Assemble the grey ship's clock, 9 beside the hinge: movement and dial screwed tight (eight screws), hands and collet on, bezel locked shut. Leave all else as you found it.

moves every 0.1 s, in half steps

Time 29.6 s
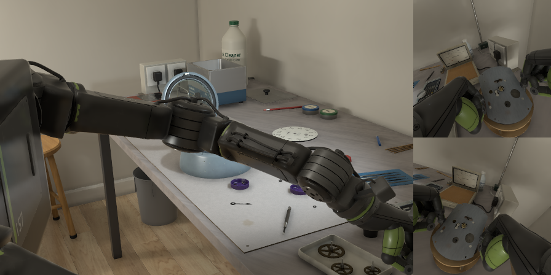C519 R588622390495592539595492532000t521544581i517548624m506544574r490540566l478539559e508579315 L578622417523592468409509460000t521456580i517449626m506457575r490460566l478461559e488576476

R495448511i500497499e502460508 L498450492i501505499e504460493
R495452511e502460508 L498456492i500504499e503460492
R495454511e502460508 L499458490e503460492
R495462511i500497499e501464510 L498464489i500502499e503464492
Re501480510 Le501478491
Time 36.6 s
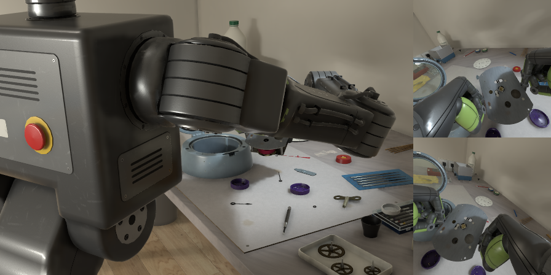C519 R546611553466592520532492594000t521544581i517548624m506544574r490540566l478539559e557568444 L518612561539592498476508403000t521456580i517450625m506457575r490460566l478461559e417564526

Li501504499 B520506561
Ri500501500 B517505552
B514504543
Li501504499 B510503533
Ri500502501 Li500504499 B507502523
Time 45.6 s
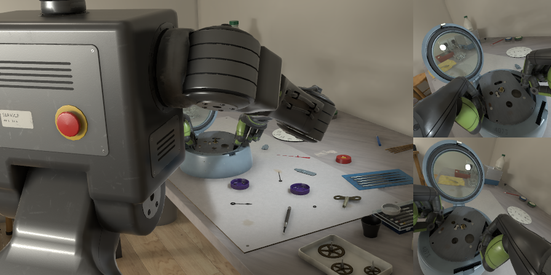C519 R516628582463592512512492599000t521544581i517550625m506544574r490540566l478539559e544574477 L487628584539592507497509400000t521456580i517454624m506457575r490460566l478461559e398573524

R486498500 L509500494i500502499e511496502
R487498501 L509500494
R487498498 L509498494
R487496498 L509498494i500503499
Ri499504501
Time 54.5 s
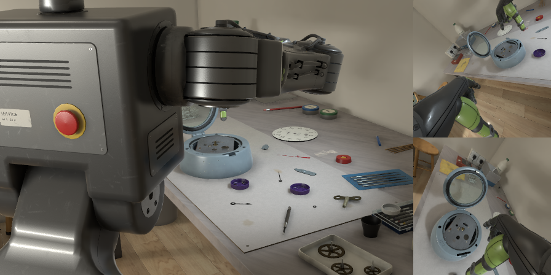C519 R509596571500600500512500599071t515488623i515603625m506544574r490540566l478539559e548553482 L435594537500600500469500405072t515512623i515395624m506457575r490460566l478461559e350546513

R499454497e499460502 L499454497e501460498
R501462498e497464501 L501462496e500464500
R501476498e497474501 L502478497e502474501
hold
hold
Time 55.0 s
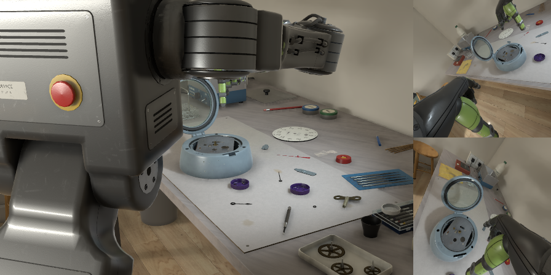C519 R509588571500600500512500599071t515488623i515603625m506544574r490540566l478539559e548545482 L435587537500600500469500405072t515512623i515395624m506457575r490460566l478461559e350538513

R501500496
L499494497
hold
hold
B502502499
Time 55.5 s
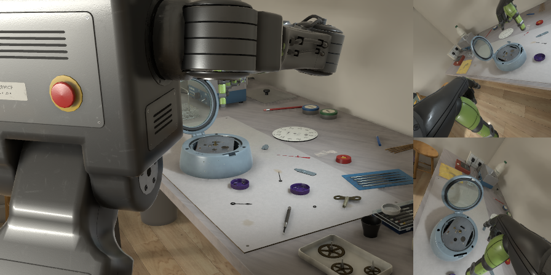C519 R509589571500600500512500599071t515488623i515603625m506544574r490540566l478539559e548545482 L435586537500600500469500405072t515512623i515395624m506457575r490460566l478461559e350538513

B506508495
B512516491
B518523486
B523530483
B528536479
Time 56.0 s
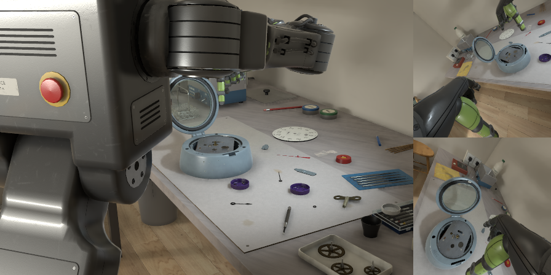C519 R509589578500600500516500599071t515488623i515603625m506544574r490540566l478539559e543545488 L433586547500600500465500406072t515512623i515395624m506457575r490460566l478461559e346538527

B532541476
B535545473
B538549471
B541552470
B542553469
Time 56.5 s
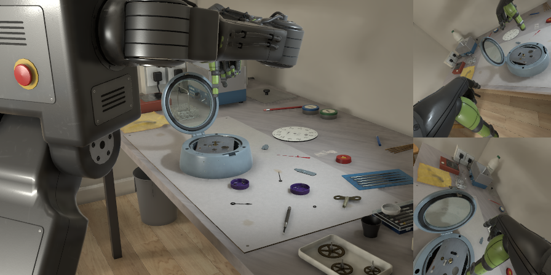C519 R507589599500600500526500596071t515488623i515603625m506544574r490540566l478539559e532545505 L428586575500600500456500410072t515512623i515395624m506457575r490460566l478461559e340538564

B543554468
B543553468
B542552469
B540550470
B537547472
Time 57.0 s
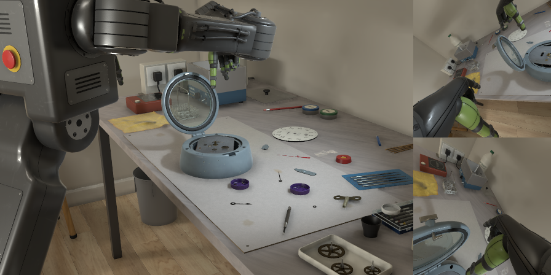C519 R508589622500600500538500593071t515488623i515603625m506544574r490540566l478539559e522545526 L427587609500600500445500416072t515512623i515395624m506457575r490460566l478461559e338538608

B533542475
B529538478
B525532481
B520526485
B515519489
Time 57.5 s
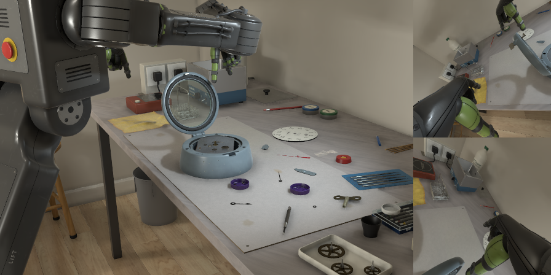C519 R510589638500600500545500589071t515488623i515603625m506544574r490540566l478539559e517545540 L428587631500600500439500421072t515512623i515395624m506457575r490460566l478461559e340538637

B509512493
hold
hold
hold
hold
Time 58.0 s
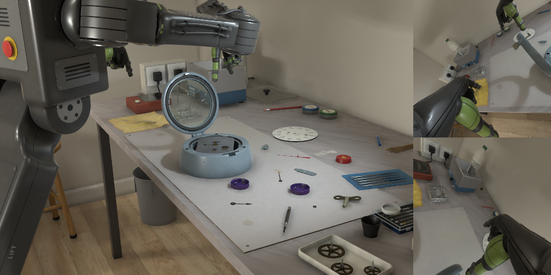C519 R510588639500600500546500589071t515488623i515603625m506544574r490540566l478539559e516545542 L429586633500600500438500422072t515512623i515395624m506457575r490460566l478461559e341538641

hold
hold
hold
hold
hold
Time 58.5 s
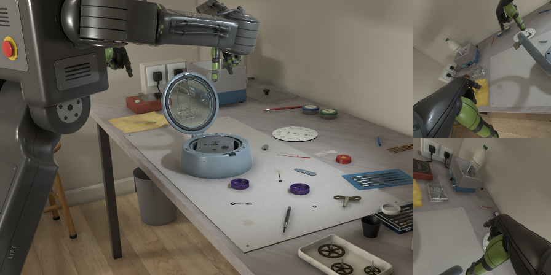C519 R510589640500600500546500589071t515488623i515603625m506544574r490540566l478539559e516545543 L428587634500600500438500422072t515512623i515395624m506457575r490460566l478461559e340538641

hold
hold
R496504481502486501500t500512502i500493501 L526528479502510489500t500488501i500511501
R494510462502470501500t500517502i500488501 L553558461504518479500t500484501i500516500
R497514455502464501500i500490500 L562570450504522476500t500486498i500515496
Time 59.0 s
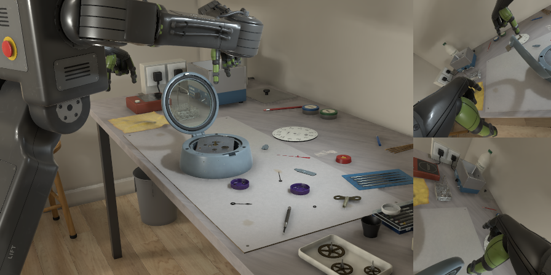C519 R509590636500600500536500593056t515498625i515595627m506544574r490540566l478539559e519546538 L434593630508600501433506426055t515502624i515406625m506457575r490460566l478461559e343543641

R496512456503464502500t500510500i500494499 L563570448502522475500t500490493i500514485
R493512457503464502500t500509499i500493499 L562570450503522473500t501488485i501512484
R492512458504464501500t500510500i500490500 L562570455505522474500t500490486i501510489e529562488
R492514458503466502500t500509500i500489500 L557570458504520476500t501489490i501510496e532558485
R493514457502466501500t500503500i500496500 L553570461503518478500t501489495i501511499
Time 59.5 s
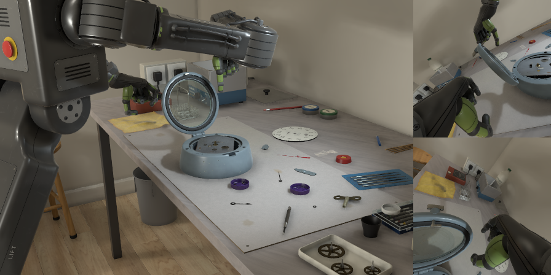C519 R508594625498600503503497600033t515514625i515580626m506544574r490540566l478539559e524550525 L452612618530595500423524441027t516483608i516427608m506457575r490460566l478461559e351559638

R493512457502464501500t500502500i500496500 L542568473501512484500t501486498i501512500
R493512457502464501500t500498500 L531562487501508491500t501491499i501505500
R492512458503464502500t500510498i501487498m500500499r500500498l501500499 L521556497i501505500
R492514458503464502500t500502500i500499500m500499500r500500499l501500500 L515552503t500495500i500504500e516526487
R494512458502466501500 L513552506501500498500t500499500i500503499e515524488
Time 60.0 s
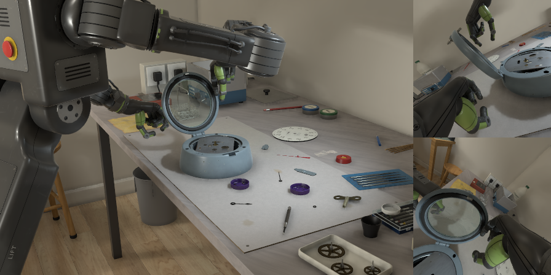C519 R506598614496600505470494595022t515520624i516571625m506544574r490540565l479539559e526552515 L461629615537593499421531447007t518469606i518438608m506457574r490460566l478461559e356571633

R493514457502466501500m500500501r500500501l500500501 L511548505t501496497i502510495m500500498r500500498l501499498e513524487
R492514458502464501500 L506528502t500498500i500501500m500499500r500499500l501500500e507514493
R492512458502464501500 L500508500t501495498i501505498m500500499r500500499l500500499
R492512458502464501500 Lt500500501i499496502m500500501r500500501l500500501
R492514458502464501500e500504486
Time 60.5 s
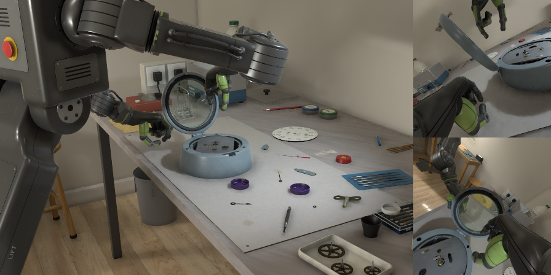C519 R504602603494600505440492580028t515517625i515576626m506543575r490540566l479539560e527555508 L462636615537593499421531447000t518464605i519444606m506457573r490460565l479461559e358574632

R492512458503464502500 Lt499502502
R492512458503464499500
R492514458503464499500
R493514460502464501500
R493518460502466501500
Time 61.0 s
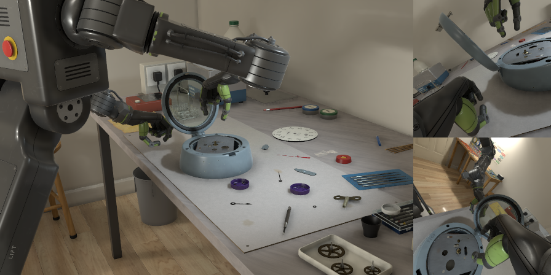C519 R502607592492600505417490555028t515517625i515576626m506543575r490540566l479539560e526556504 L462636615537593499421531447003t517466607i518440607m506457574r490460566l479461559e358574632

R491522463502468501500
R494524477502480501500
R497526491500492500500
R498524496
R497522498
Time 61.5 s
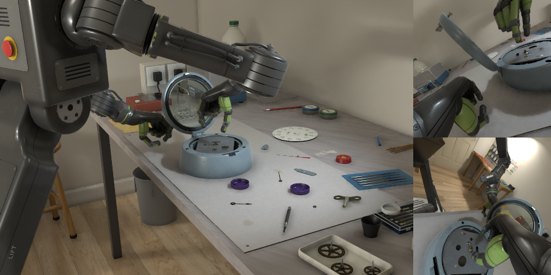C519 R501614586490599505409489541028t515517625i515576626m506543575r490540566l479539560e525560504 L462636615537593499421531447003t517466607i518440607m506457574r490460566l479461559e358574632

R498512499500500500500
hold
R498498499
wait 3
L499498502
hold
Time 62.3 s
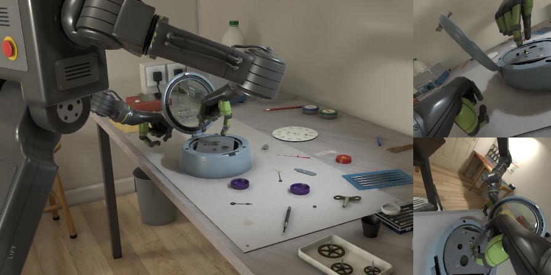C519 R501616586490599505409489541028t515517625i515576626m506543575r490540566l479539560e525560504 L462636616537593499421531447003t517466607i518440607m506457574r490460566l479461559e358574632

hold
hold
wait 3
R501510496
R501524491
R502528489
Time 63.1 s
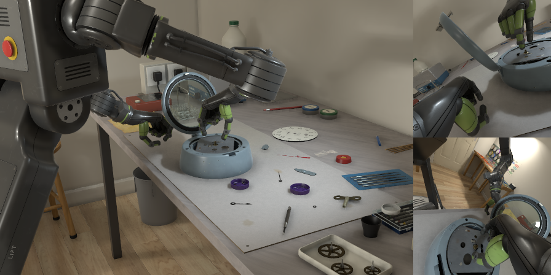C519 R501619585490599504409489541028t515517625i515576626m506543575r490540566l479539560e524561503 L462636616537593499421531447003t517466607i518440607m506457574r490460566l479461559e358574632

R502526489e499504497
R500514493
R501504496
R498498499
hold
hold
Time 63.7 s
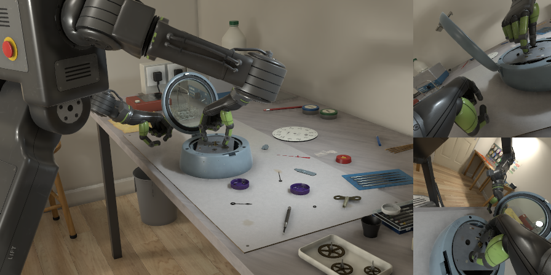C519 R502622584490599505409489541028t515517625i515576626m506543575r490540566l479539560e524562503 L462636616537593499421531447003t517466607i518440607m506457574r490460566l479461559e358574632

hold
hold
R497498501
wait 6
R498504499
R496510499
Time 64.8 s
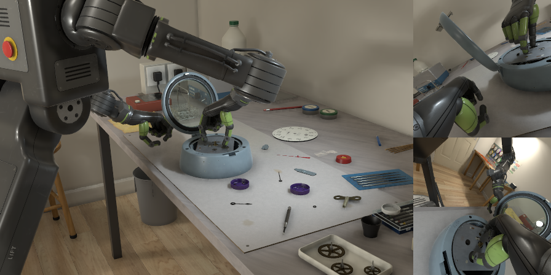C519 R502623584490599505409489541028t515517625i515576626m506543575r490540566l479539560e524562503 L462636616537593499421531447003t517466607i518440607m506457574r490460566l479461559e358574632

hold
hold
hold
R498500499
hold
R498502499
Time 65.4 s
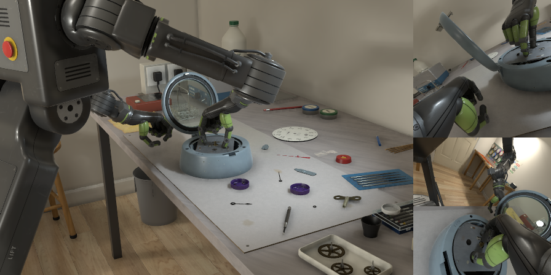C519 R501624584490599505409489541028t515517625i515576626m506543575r490540566l479539560e524563503 L462636616537593499421531447003t517466607i518440607m506457574r490460566l479461559e358574632

R498502499
R498504499
hold
R498498499
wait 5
R497498498500514500500i499500500
